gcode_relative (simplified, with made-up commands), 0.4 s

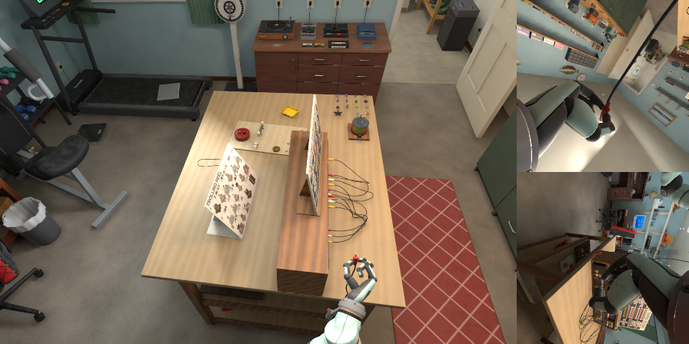R 491 -166 219, 70 0 -71, 1 100 1, 10, tips 15 24 91, 15 56 92, 5 36 62. L 624 171 617, 95 19 26, -20 98 0, 3, tips 15 -28 90, 15 -48 92, 5 -38 53. Base. Camera 257 382 1413, 65 5 -76, 0 -100 -6

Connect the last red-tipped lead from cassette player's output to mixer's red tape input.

T1 G91 G1 X-2.2 Y2.7 Z2.0 A0.0 B0.0 C0.0 S9.9
T2 G91 G1 X-3.0 Y3.7 Z1.4 A0.0 B0.0 C0.0 S0.0
M100 (base) 2.2 -83.3 1.5
